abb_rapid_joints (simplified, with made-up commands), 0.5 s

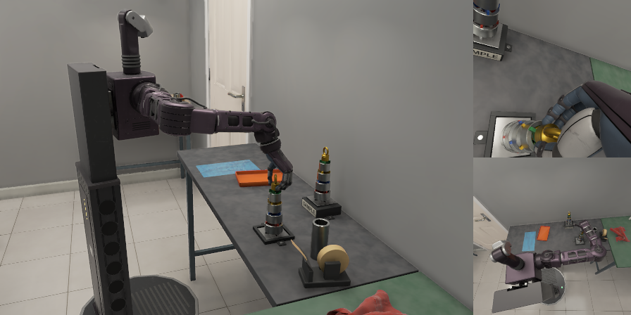R joints 72 103 -81 105 75 -67 53, 332 -514 978, -19 20 -96, 67 -69 -27, 19, tips 13 23 104, 18 53 105, 3 56 105, -11 49 103, -23 51 92. Torso joints 690. Base. Camera -347 -1451 1478, 47 82 -34, 87 -50 1
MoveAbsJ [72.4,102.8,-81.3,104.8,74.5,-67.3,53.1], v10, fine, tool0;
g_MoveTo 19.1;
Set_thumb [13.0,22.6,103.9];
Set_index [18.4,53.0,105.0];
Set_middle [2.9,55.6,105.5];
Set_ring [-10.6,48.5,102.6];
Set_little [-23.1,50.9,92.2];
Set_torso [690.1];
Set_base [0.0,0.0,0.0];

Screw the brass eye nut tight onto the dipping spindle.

MoveAbsJ [71.6,101.6,-80.2,105.5,71.6,-72.2,67.3], v10, fine, tool0;
g_MoveTo 26.6;
Set_thumb [12.6,18.1,104.4];
Set_index [18.1,57.7,105.4];
Set_middle [3.1,60.3,105.9];
Set_ring [-10.6,52.5,102.6];
Set_little [-23.1,54.9,92.2];
Set_base [0.0,0.2,0.0];
